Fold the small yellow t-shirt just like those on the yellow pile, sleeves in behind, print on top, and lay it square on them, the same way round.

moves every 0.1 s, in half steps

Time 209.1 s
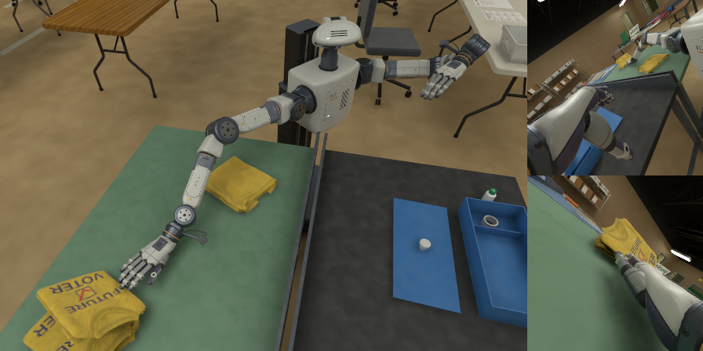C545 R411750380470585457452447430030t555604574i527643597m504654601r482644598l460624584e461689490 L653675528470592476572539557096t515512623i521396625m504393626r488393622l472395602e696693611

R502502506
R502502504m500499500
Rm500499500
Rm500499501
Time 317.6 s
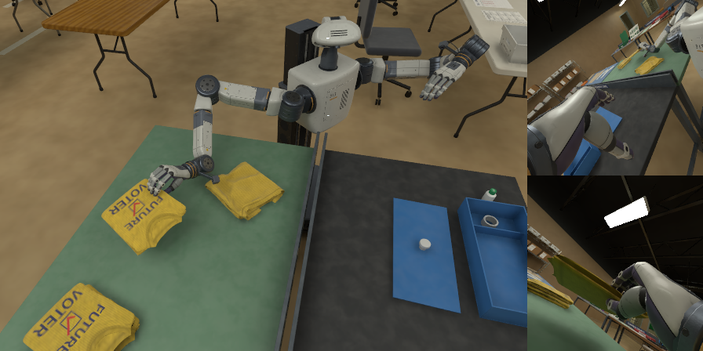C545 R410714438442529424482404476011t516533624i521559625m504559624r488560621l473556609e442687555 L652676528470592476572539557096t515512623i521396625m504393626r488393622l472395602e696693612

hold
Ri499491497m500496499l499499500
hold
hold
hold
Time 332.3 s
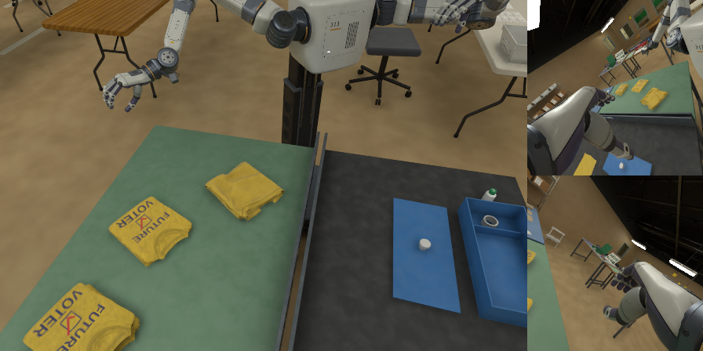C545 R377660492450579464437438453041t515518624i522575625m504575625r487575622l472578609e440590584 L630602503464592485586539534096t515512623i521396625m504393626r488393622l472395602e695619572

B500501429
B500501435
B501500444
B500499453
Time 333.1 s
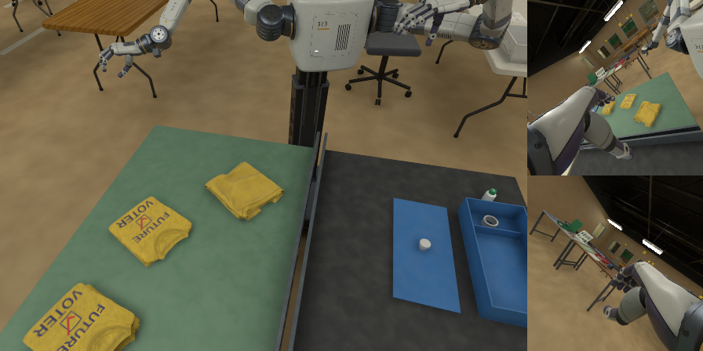C545 R356660545442579478426438472041t515518624i522575625m504575625r487575622l472578609e442590616 L602601487462592495592539510096t515512623i521396625m504393626r488393622l472395602e684619535

hold
hold
hold
hold
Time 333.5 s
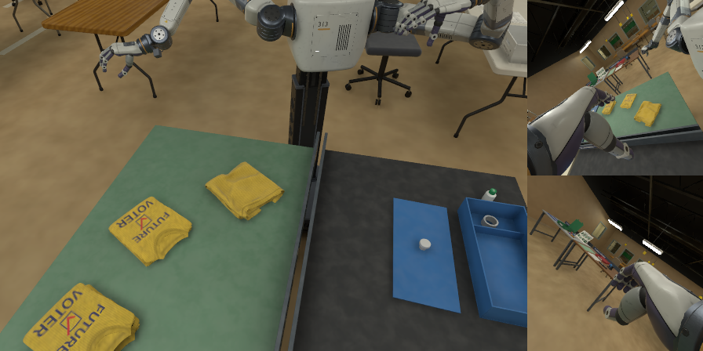C545 R356660544442579478426438472041t515518624i522575625m504575625r487575622l472578609e442590616 L603602487461592495592539510096t515512623i521396625m504393626r488393622l472395602e684619535

hold
hold
hold
hold
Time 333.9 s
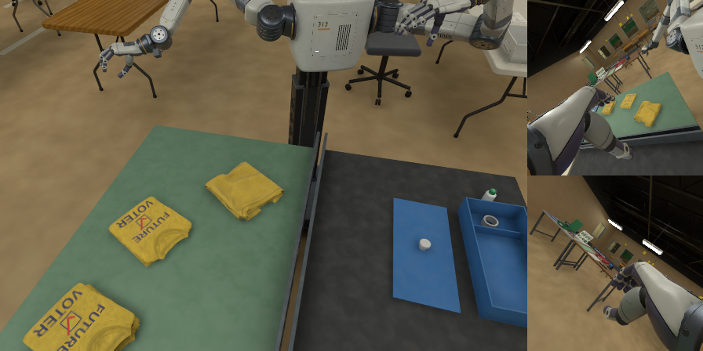C545 R356660544442579478426438472041t515518624i522575625m504575625r487575622l472578609e442590616 L603601487461592495592539510096t515512623i521396625m504393626r488393622l472395602e684619535

hold
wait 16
R500496492
R498490480502496504500
R497482464504494506500
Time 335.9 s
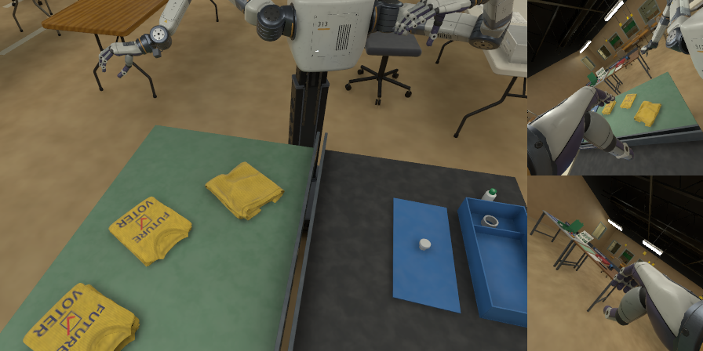C545 R356659543442578478427438471041t515518624i522575625m504575625r487575622l472578609e442590615 L603601487461592495592539510096t515512623i521396625m504393626r488393622l472395602e684619535

R497476448504492508500
R499470432504490510500
R501464416506488512500
R505458402506486514500
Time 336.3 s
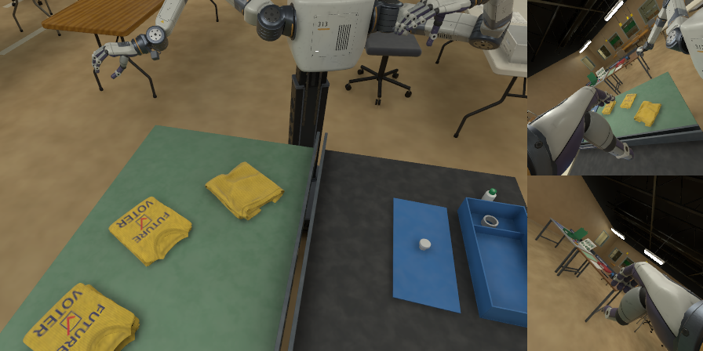C545 R356653529438575477434434464041t515518624i522575625m504575625r487575622l472578609e438588609 L603601487462592495592539510096t515512623i521396625m504393626r488393622l472395602e684619535

R512456390506484516500e473502452
R520456378506482516500e471506448
R528458368506480514500e469508440
R538460363506480514500e469510434
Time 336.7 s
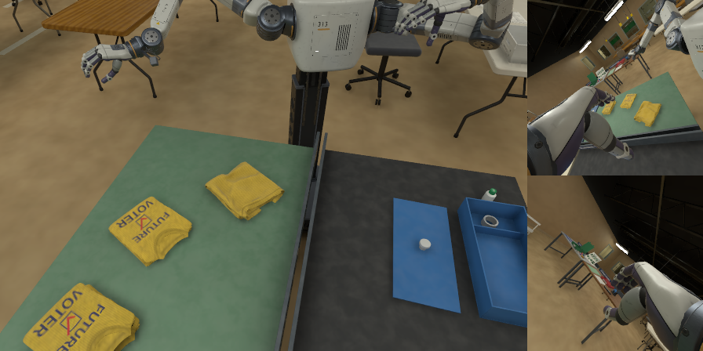C545 R359644505434570472446430453041t515518624i522575625m504575625r487575622l472578609e433589597 L603601487462592495592539510096t515512623i521396625m504393626r488393622l472395602e684619535

R548462359506482514500
R558468357504482512500
R566474361504482510500
R572480367502482506500
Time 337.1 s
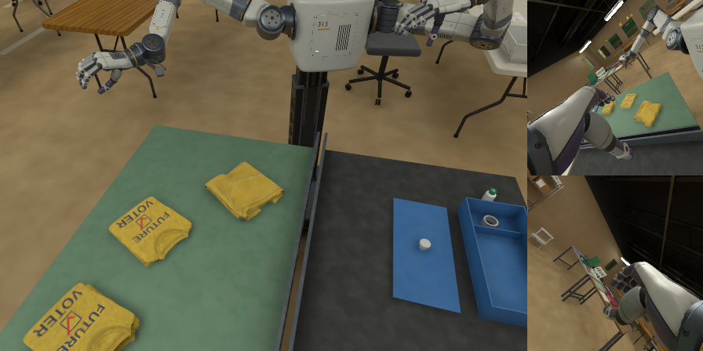C545 R371637476432565467458428444041t515518624i522575625m504575625r487575622l472578609e426593582 L603602487462592495592539510096t515512623i521396625m504393626r488393622l472395602e684619535

R576484375502484504500e475542424
R574490387502486500500e479546426
R576496397504488496500e483550428
R571502409504488494500e485560436
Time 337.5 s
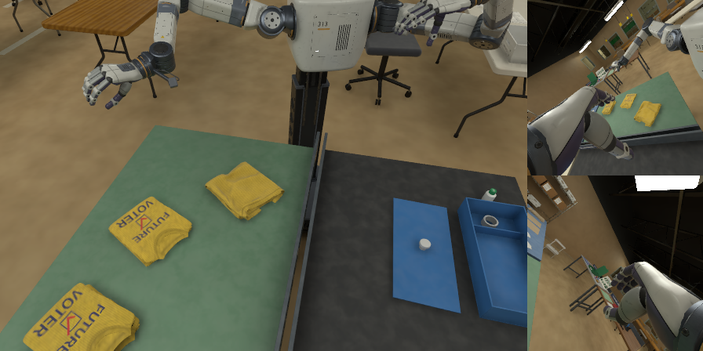C545 R387635452436566462464430439041t515518624i522575625m504575625r487575622l472578609e422602567 L603601487462592495592539510096t515512623i521396625m504393626r488393622l472395602e684619535

R565510423504490490500e489562440
R555514439504494488500e491570450
R545520453506496484500e495572454
R533524466508496482500e497576466
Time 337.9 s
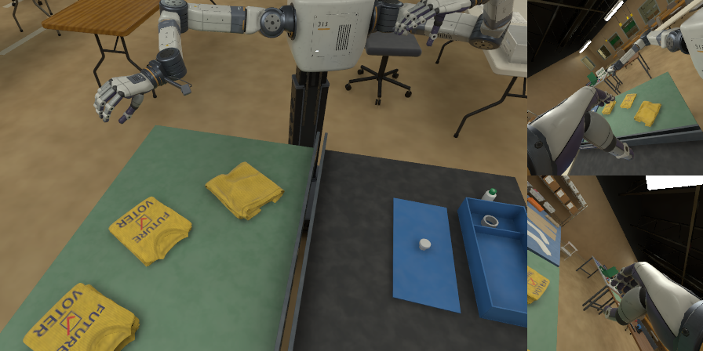C545 R399638438444573462461435434041t515518624i522575625m504575625r487575622l472578609e420616556 L603602487462592495592539510096t515512623i521396625m504393626r488393622l472395602e684619535

R522530478508498480500
R514532488508498480500e504574478 Le502500500
R504538500510500478500e506572484
R492544510512502478500e508572492
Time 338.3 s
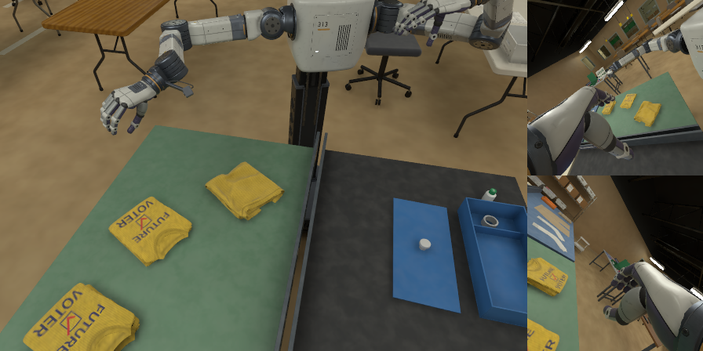C545 R402644436454582465455445430041t515518624i522575625m504575625r487575622l472578609e421631551 L603602487462592495592539510096t515512623i521396625m504393626r488393622l472395602e684619535

R486544516510502478500e508566500
R482546524510500480500e510566504
R478546528510502480500e510560510
R476544532508502482500e512556510
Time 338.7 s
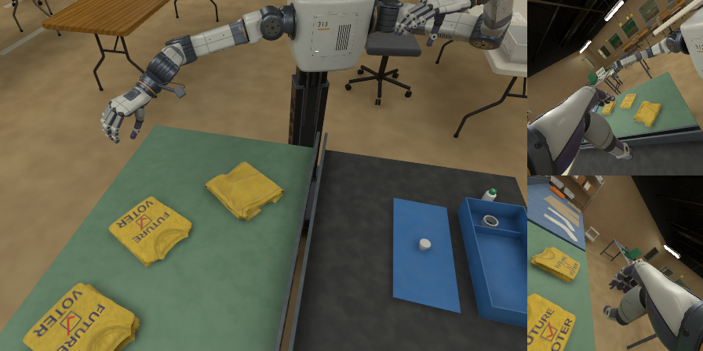C545 R400653440467590472447458427041t515518624i522575625m504575625r487575622l472578609e423645552 L603602487461592495592539510096t515512623i521396625m504393626r488393622l472395602e684619535

R476542532508502484500e510546512
R476540532508502484500e510542514
R478536532506502486500
R482530528504502490500
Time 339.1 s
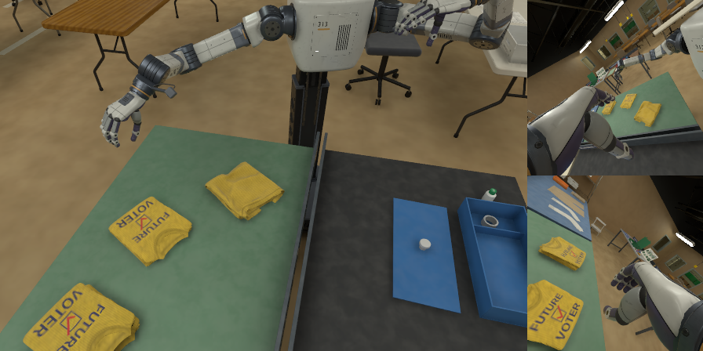C545 R395663447479595478441469426041t515518624i522575625m504575625r487575622l472578609e425654554 L603602487461592495592539510096t515512623i521396625m504393626r488393622l472395602e684619535

R484524524504500492500
R488518518504500494500
R492512512502500496500
hold
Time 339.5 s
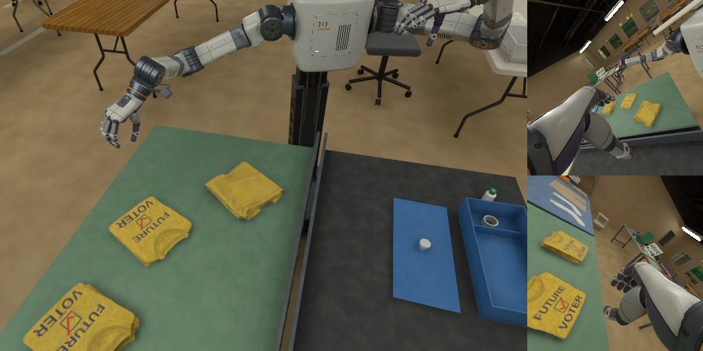C545 R393667451483596480439474425041t515518624i522575625m504575625r487575622l472578609e426657556 L603601487461592495592539510096t515512623i521396625m504393626r488393622l472395602e684619535

hold
hold
hold
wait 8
R502504496502500498500t500490500i499510500m500510500r500510500l500509500
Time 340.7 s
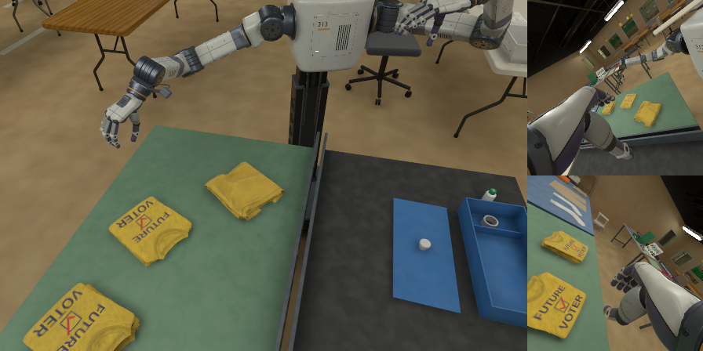C545 R393667451483596480439474425041t515518624i522575625m504575625r487575622l472578609e426657556 L603601487461592495592539510096t515512623i521396625m504393626r488393622l472395602e684619535

R504510492t500478500i499522500m500521500r500518501l500520497
R504514490502500498500t500473500i500527500m500526501r500527501l500524493
R504516490t500478499m500522500r500522499l500517493
R504518488502500498500
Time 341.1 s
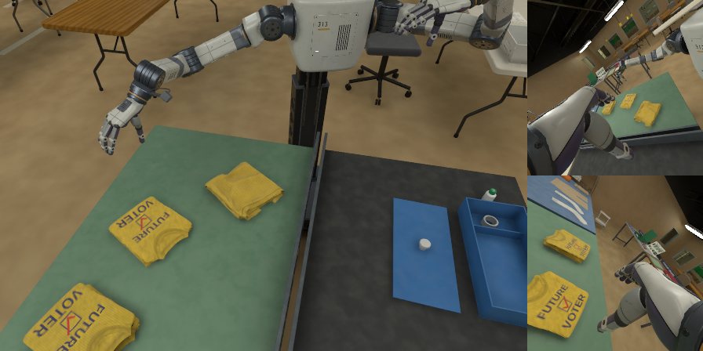C545 R394670449485597481439476425096t515490623i521603625m504604626r487604622l472603603e426657555 L603602487462592495592539510096t515512623i521396625m504393626r488393622l472395602e684619535

R504522486504500498500i500504499
R504524484504500498500
R506528484504500498500
R506534482504498496500
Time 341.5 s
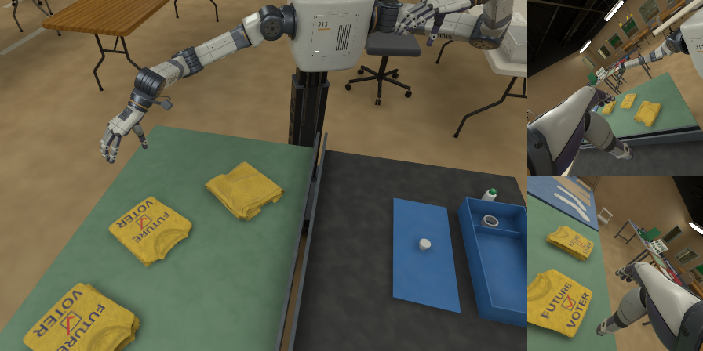C545 R395676446487598484438479424096t515488623i521606624m504606626r487606621l472603603e426656553 L603601487462592495592539510096t515512623i521396625m504393626r488393622l472395602e684619535

R508538478504498496500
R508544476504498496500
R510548476506500496500
R510552474506500496500
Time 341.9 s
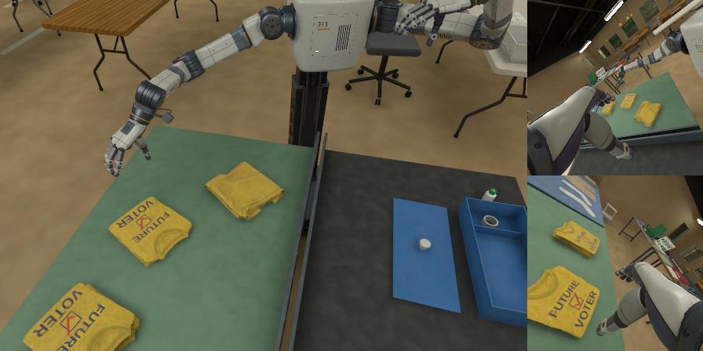C545 R396685442490599488438484423096t515488623i521606624m504606626r487606621l472603603e428657548 L603601487462592495592539510096t515512623i521396625m504393626r488393622l472395602e684619535

R510556474506498494500
R510560472506498494500
R510562472506498496500
R512564474506498496500
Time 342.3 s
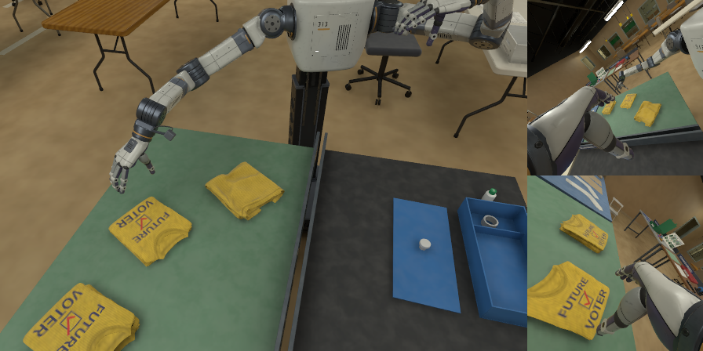C545 R398695437493599491439489421096t515488623i521606624m504606626r487606621l472603603e432661541 L603601487462592495592539510096t515512623i521396625m504393626r488393622l472395602e684619535

R512566476506498494500
R510564476506500494500
R510564476506500496500
R510562478506498496500
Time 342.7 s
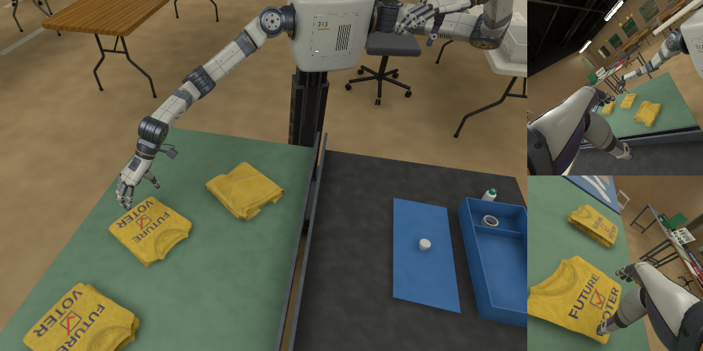C545 R401710431498600497439496421096t515488623i521606624m504606626r487606621l472603603e438666533 L603601487462592495592539510096t515512623i521396625m504393626r488393622l472395602e684619535

R508560480506498496500
R508554482
R508550484504500498500
R508546488
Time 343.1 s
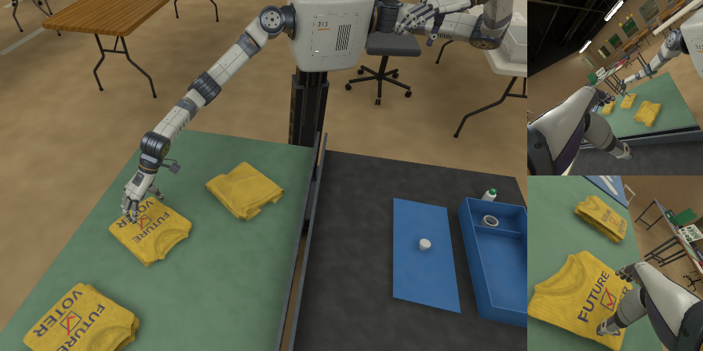C545 R403722428500600500440500420096t515488623i521606624m504606626r487606621l472603603e444668526 L603601487462592495592539510096t515512623i521396625m504393626r488393622l472395602e684619535

R506544490
R506540490
R504534492
R504530494
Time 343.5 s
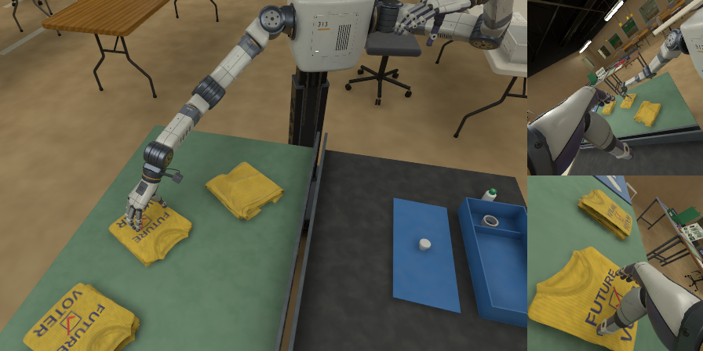C545 R404729426500600500440500420096t515488623i521606624m504606626r487606621l472603603e448669522 L603601487462592495592539510096t515512623i521396625m504393626r488393622l472395602e684619535

R504526494
R504524494
R504520496
R500512498
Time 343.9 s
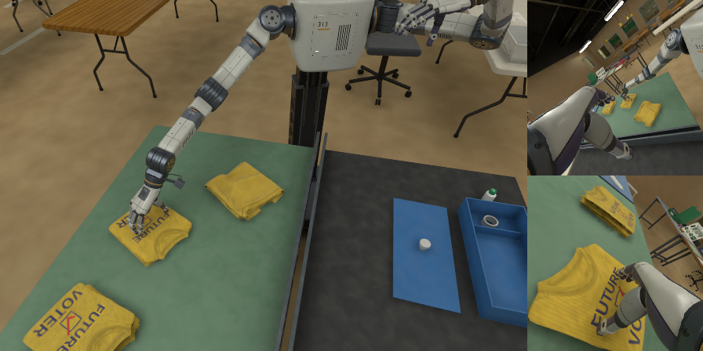C545 R404734425500600500440500420096t515488623i521606624m504606626r487606621l472603603e450670520 L603602487462592495592539510096t515512623i521396625m504393626r488393622l472395602e684619535

R500504498
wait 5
Rm501500499
hold
hold
hold
Rm499500501
hold
hold
hold
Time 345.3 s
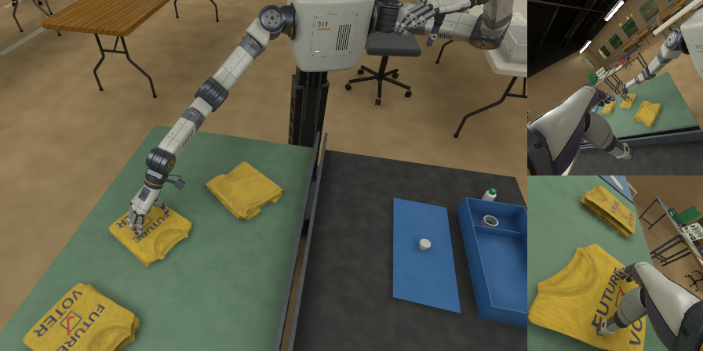C545 R404734425500600500440500420096t515488623i521606624m504606625r487606621l472603603e451669519 L603601487461592495592539510096t515512623i521396625m504393626r488393622l472395602e684619535

R500502500498500502500
R500504500496500502500
R500504502496500502500
R500504502496500502500
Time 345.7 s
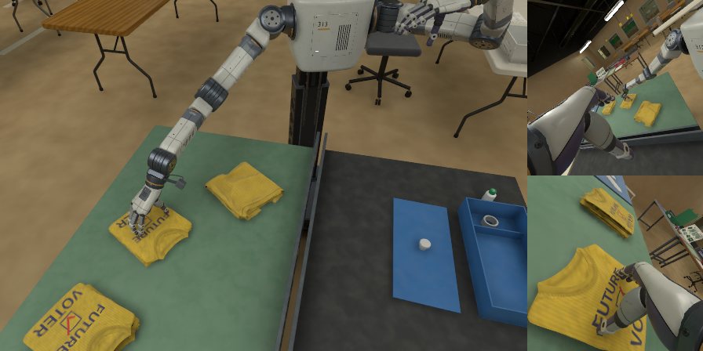C545 R404734425498600498440497420096t515488623i521606624m504606626r487606621l472603603e450671521 L603601487461592495592539510096t515512623i521396625m504393626r488393622l472395602e684619535

R498504508
R494502514
R492502518
R492502520
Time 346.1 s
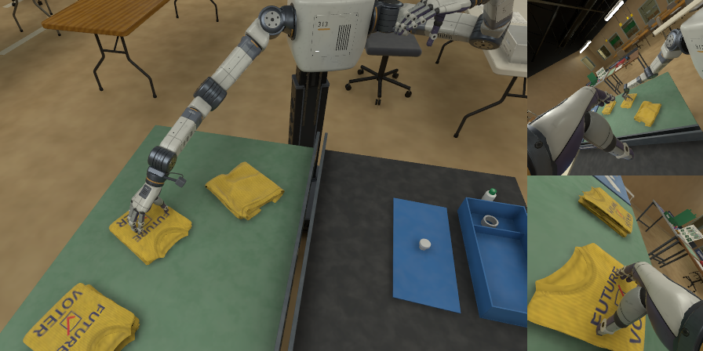C545 R404735427498600497440497420096t516488623i521606624m504606626r487606621l472603603e449672524 L603601487461592495592539510096t515512623i521396625m504393626r488393622l472395602e684619535

R492502520
R492502522
R490500524
R490500526
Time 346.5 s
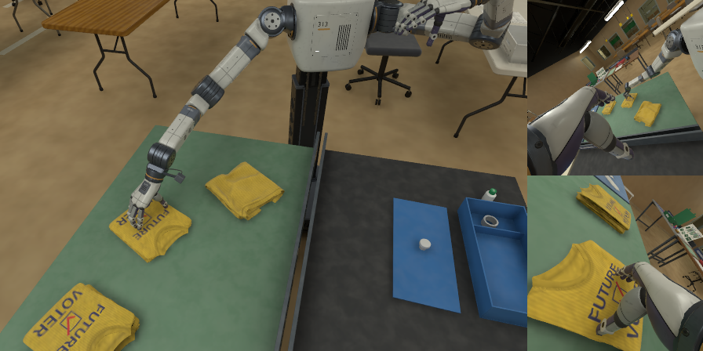C545 R402735432498600497440497420096t516488623i521606624m504606626r487606621l472603603e446673529 L603602487461592495592539510096t515512623i521396625m504393626r488393622l472395602e684619535

R490502528
R490502532
R491502536t499501500
R491502536
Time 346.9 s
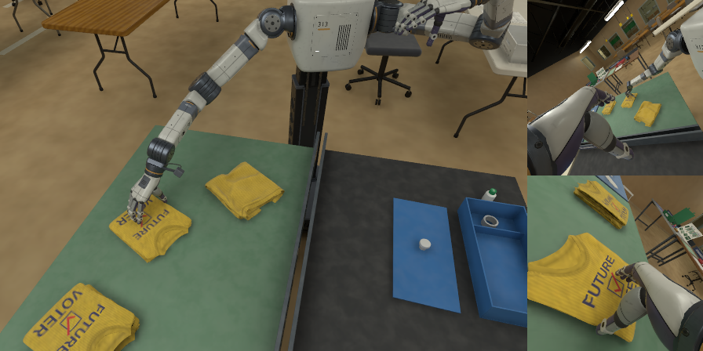C545 R400735439498600497440497420096t515488623i521606624m504607626r487606621l472603603e442674537 L603601487461592495592539510096t515512623i521396625m504393626r488393622l472395602e684619535

R494500522t499502500
R498500508t499500500
Rt500499500
hold
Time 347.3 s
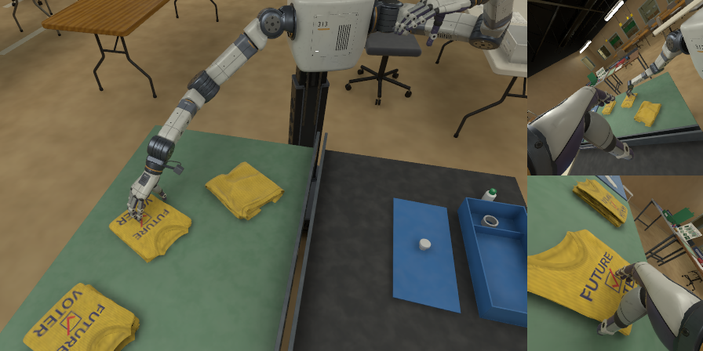C545 R399735441498600497440496420096t515488623i521606624m503607626r487606621l472603603e440674540 L603601487461592495592539510096t515512623i521396625m504393626r488393622l472395602e684619535

Rm501500500
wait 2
R500502500
hold
Rm500499499
hold
R498502500
hold
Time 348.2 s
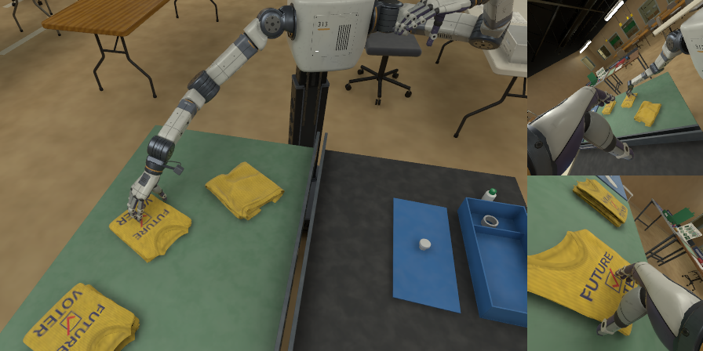C545 R399735441498600497440496420096t515488623i521606624m504606624r487606621l472603603e440674540 L603601487461592495592539510096t515512623i521396625m504393626r488393622l472395602e684619535

Rm500500501
hold
hold
hold
hold
hold
hold
Rm499501500
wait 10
Rm500499500
hold
hold
hold
R500502500502500500500
R500504500502500498500m501499501
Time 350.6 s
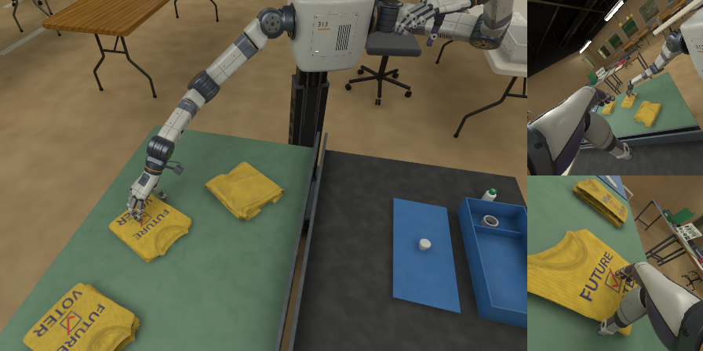C545 R399735441498600497440497420096t515488623i521606624m504607625r487606621l472603603e440674540 L603601487461592495592539510096t515512623i521396625m504393626r488393622l472395602e684619535

R500504500504500498500
R500506500
R500508500504500498500
R500508500504500496500m500499500
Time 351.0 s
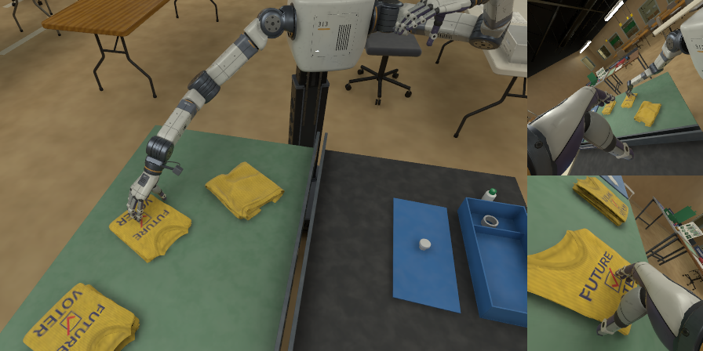C545 R399735441499600499440498420096t515488623i521606624m504607625r487606621l472603603e441674538 L603601487461592495592539510096t515512623i521396625m504393626r488393622l472395602e684619535

hold
hold
hold
hold
Rm500498501
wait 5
Rm499497500
hold
R500508506
R496506514m500497501
